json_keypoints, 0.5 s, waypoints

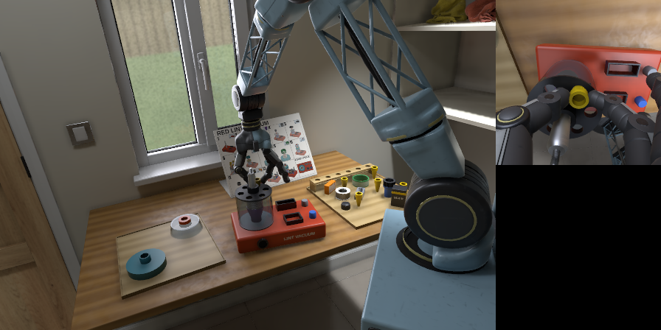R 590 -260 203, 0 0 -100, -81 -58 0, 21, tips 0 -22 176, 30 95 176, 0 22 178, -30 95 176. Base. Camera 119 649 699, 44 -80 -40, -89 -44 -10
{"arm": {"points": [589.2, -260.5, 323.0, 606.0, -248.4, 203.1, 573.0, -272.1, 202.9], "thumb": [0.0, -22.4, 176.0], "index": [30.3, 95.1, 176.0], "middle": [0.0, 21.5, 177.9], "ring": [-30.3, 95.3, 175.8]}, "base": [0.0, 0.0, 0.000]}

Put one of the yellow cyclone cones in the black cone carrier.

{"arm": {"points": [589.9, -260.5, 320.3, 610.6, -245.7, 200.4, 569.9, -274.8, 200.2], "thumb": [0.0, -27.9, 176.1], "index": [30.3, 94.7, 176.1], "middle": [0.0, 27.5, 178.2], "ring": [-30.3, 94.9, 176.0]}}
